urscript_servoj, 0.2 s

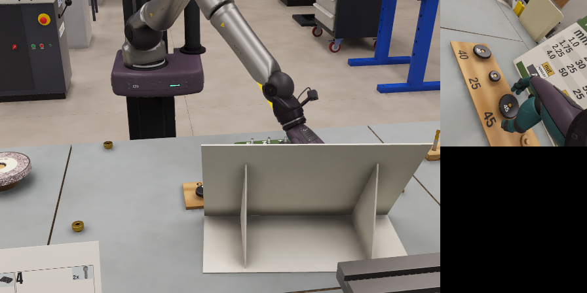R joints -31 56 9 74 -22 14 17, 592 414 38, 0 0 -100, 80 60 0, 69, tips 15 5 124, 24 88 126, 6 89 125, -10 41 66, -22 39 60. Torso joints 715. Base. Camera 1657 86 699, -88 8 -47, 9 100 0
servoj([-0.5459, 0.9709, 0.1494, 1.2960, -0.3760, 0.2460, 0.2880])
rq_move(72)
set_thumb([0.015, 0.005, 0.124])
set_index([0.024, 0.088, 0.126])
set_middle([0.006, 0.089, 0.125])
set_ring([-0.010, 0.041, 0.066])
set_little([-0.022, 0.039, 0.060])
set_torso([0.715])
set_base([0.000, 0.000, 0.0000])

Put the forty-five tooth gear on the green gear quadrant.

servoj([-0.5503, 0.9844, 0.1403, 1.2973, -0.3770, 0.2297, 0.2921])
set_thumb([0.015, 0.005, 0.125])
set_little([-0.021, 0.039, 0.060])
